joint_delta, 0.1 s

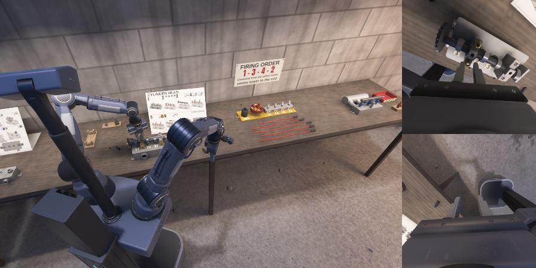R joints 29 11 9 105 -24 59 -100, 381 -387 185, 0 0 -100, -100 -1 0, 40. L joints 11 40 45 104 -50 68 108, 430 87 152, 0 0 -100, 78 -63 0, 19. Torso joints 576. Base. Camera -348 -550 1037, 70 22 -68, 28 -96 -2

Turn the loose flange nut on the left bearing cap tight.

L524520511464484521352500 B500500500
